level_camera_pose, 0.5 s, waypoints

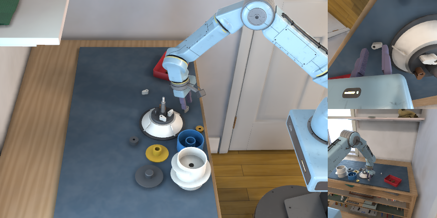R 118 1107 1187, 21 97 -12, -48 0 -88, 33. Base. Camera 1158, 3 69 72, 100 -4 0
R529777547521597488452500412033 B500500500

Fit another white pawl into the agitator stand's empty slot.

R530782547521597488451500413033
